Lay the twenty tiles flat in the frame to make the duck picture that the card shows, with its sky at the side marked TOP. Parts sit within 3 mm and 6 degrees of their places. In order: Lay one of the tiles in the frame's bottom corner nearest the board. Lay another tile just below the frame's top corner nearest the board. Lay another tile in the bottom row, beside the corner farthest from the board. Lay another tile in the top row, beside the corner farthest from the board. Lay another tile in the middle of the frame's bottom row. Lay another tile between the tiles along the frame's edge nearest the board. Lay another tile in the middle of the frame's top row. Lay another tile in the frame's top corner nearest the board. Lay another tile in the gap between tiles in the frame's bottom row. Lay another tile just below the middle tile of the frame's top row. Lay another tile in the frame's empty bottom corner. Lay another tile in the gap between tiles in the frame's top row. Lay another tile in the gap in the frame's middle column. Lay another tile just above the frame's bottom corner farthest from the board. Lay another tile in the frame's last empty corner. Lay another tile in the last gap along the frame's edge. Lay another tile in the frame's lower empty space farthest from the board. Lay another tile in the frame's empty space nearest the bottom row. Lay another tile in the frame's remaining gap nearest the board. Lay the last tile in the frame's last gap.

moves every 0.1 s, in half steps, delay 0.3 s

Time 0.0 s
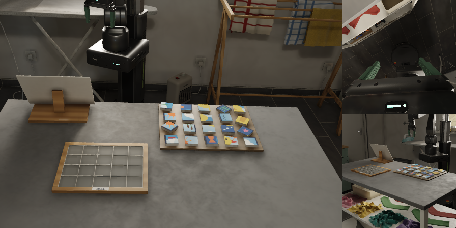C533 R430656658500600500405500532110e436564744

hold
B503501500
B510505500
B520510500
B531515500
B540520500
B547523500
B552526501
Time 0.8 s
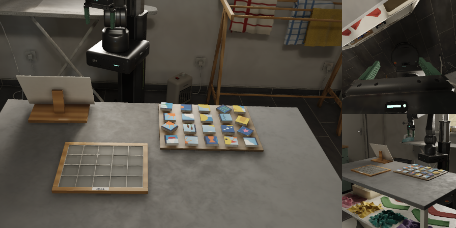C533 R431656652500600500405500532110e436564740

B556527501
B559529500
B559529500
B558528500
B555526500
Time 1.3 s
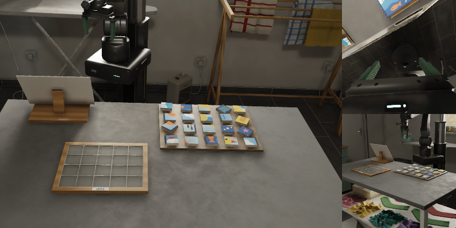C533 R435656621500600500405500532110e440564711

B550524500
B543522501
B535518501
B526513500
B516508500
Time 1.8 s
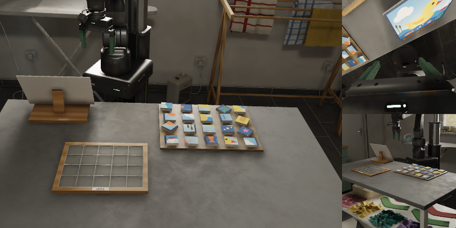C533 R439656588500600500405500532110e444564677

B507503500
hold
hold
hold
hold
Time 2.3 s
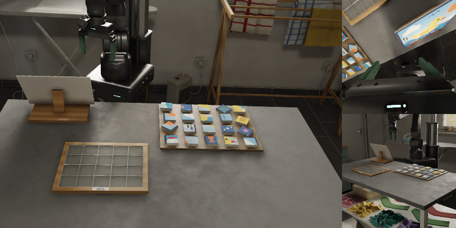C533 R441656577500600500405500532110e446564663

R513510500500508500460
R529522505500516500460
R557538509500530500460
R581552510500546500500
R595562512500554500460
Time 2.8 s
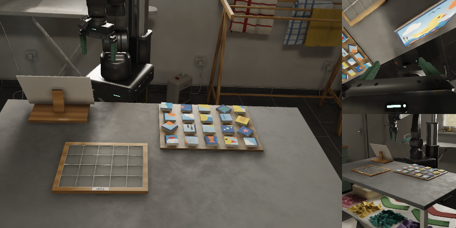C533 R443658577500600500407500536110e446564663

R601564513499558498481
R604564513499560498500
R605564515500560497500
R604570513500558497500
R602574514499558498500
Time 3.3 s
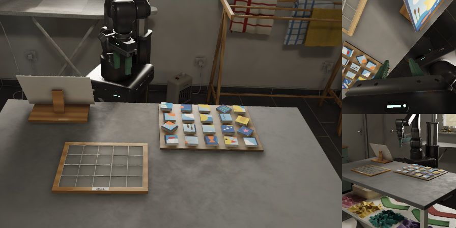C533 R466673580499600500432499574055e448564657

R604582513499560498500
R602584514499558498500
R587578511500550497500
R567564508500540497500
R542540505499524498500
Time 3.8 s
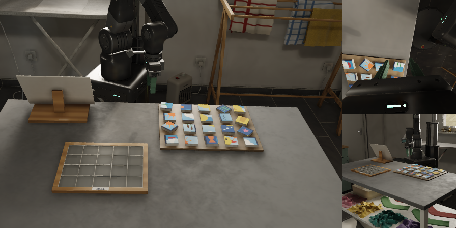C533 R495693584499600500481500598055e463566641

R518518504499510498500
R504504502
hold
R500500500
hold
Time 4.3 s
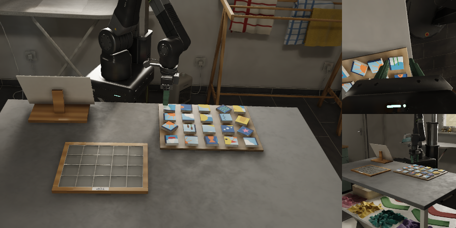C533 R508705586500600500506500600055e478572632

R500496500
R512482499
R529468498500498500500
R556470497500496500500
R576480497500494500500
R579502497502492499500
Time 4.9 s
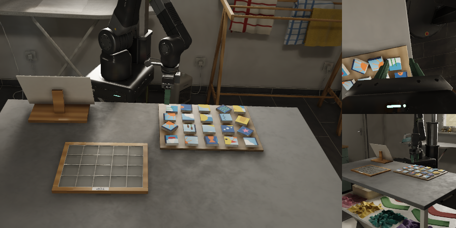C533 R510703585500600500506500600055e478572633

R566520497502492499500
R539528498
R517526499
R504514499
hold
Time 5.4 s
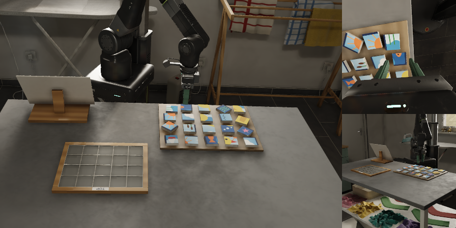C533 R528703584500600501500499600055e487575632

hold
hold
R498500501
R497500502
hold
R497498502
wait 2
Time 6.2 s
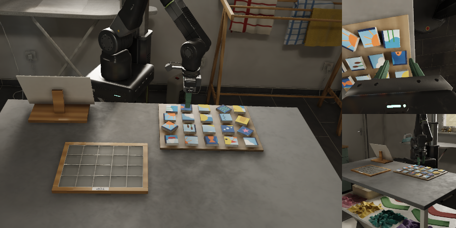C533 R529706584500600501500499600055e490577630

hold
R498514501
R498528501500498500500
R498532501
R498524501499500498488
R497512500
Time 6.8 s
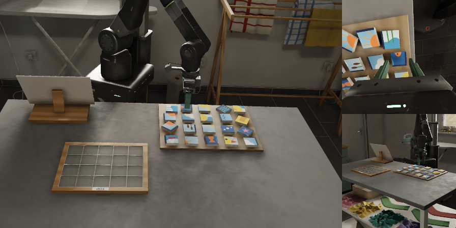C533 R529708585500600501500499600055e490577630

R497502500
hold
hold
hold
hold
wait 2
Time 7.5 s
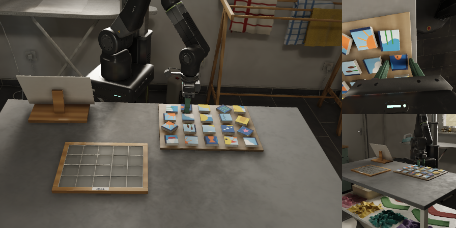C533 R529712585500600500500500600055e493579628

hold
R498500501500500500495
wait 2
R498480501
R497460500
R489452486
R478456469
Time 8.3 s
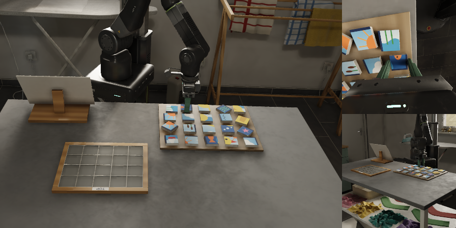C533 R529712585500600500500500600047e494579628

R459464438500498500500
R441472411
R429482396501498502500
R427490390498498501500
R427496387498498501500
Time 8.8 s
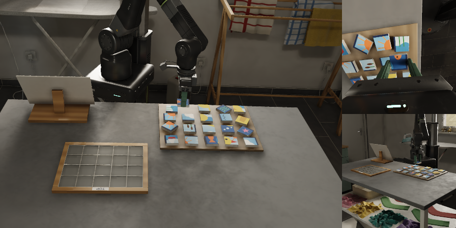C533 R523701575501600500499500600047e486576628

R426500388498498501500
R424502387498498501500
R426502388498498501500
R426508388500498500500
R428514391500496500500
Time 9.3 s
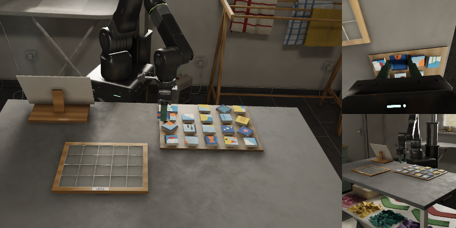C533 R503699544500600500497500600047e479580612

R438518407
R452518428
R472514458
R486508483497500500500
R495502496
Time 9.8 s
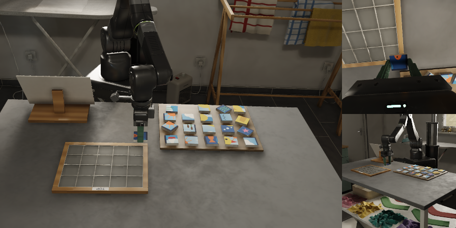C533 R485703516500600501495499600047e473591593

R498500501
hold
hold
hold
hold
R500496503
